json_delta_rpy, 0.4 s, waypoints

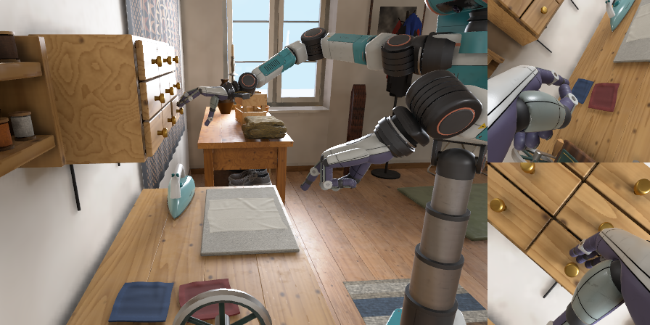R 400 -754 379, 54 -30 -79, 69 -39 61, 93, tips 15 -10 122, 21 103 119, 4 105 123, -12 104 120, -29 101 98. L 651 -99 329, 9 -13 -99, -17 97 -14, 0, tips 33 -78 94, 29 -110 116, 5 -29 74, -8 -26 69, -19 -28 64. Camera 1149 123 570, -72 -62 -31, -65 76 0

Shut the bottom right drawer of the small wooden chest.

{"right": {"position": {"x": 8.7, "y": -8.0, "z": -0.4}, "thumb": {"thumb_x": 0.1, "thumb_y": 0.1, "thumb_z": 0.0}, "index": {"index_x": -0.1, "index_y": 0.3, "index_z": 0.3}, "middle": {"middle_x": 0.0, "middle_y": 0.2, "middle_z": 0.0}, "ring": {"ring_x": -1.2, "ring_y": 5.9, "ring_z": -1.9}, "little": {"little_x": -0.1, "little_y": -0.1, "little_z": -0.3}}, "left": {"position": {"x": 0.3, "y": -0.5, "z": -0.2}, "thumb": {"thumb_x": 0.2, "thumb_y": 0.4, "thumb_z": 0.3}, "index": {"index_x": 0.0, "index_y": 0.9, "index_z": 0.2}, "middle": {"middle_x": 0.0, "middle_y": 0.0, "middle_z": -0.1}, "ring": {"ring_x": -0.5, "ring_y": 0.3, "ring_z": 0.6}, "little": {"little_x": 0.6, "little_y": -0.6, "little_z": 0.4}}}
